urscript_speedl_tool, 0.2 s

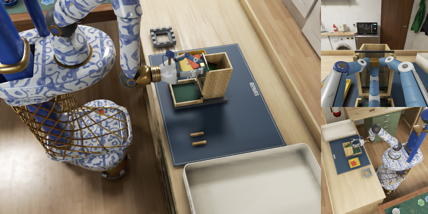R 148 748 654, 98 1 19, 16 50 -85, 10, tips 0 -17 145, 14 8 145, -5 2 145. Base. Camera 1769, 1 84 54, 100 -1 0

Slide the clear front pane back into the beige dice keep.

speedl(in_tool([-0.044, 0.021, -0.002, 0.00, 0.00, 0.00]), a=5)
rq_move(255)
set_thumb([0.000, 0.000, 0.000])
set_index([0.000, 0.000, 0.000])
set_middle([0.000, 0.000, 0.000])
set_base([0.000, 0.000, 0.00])
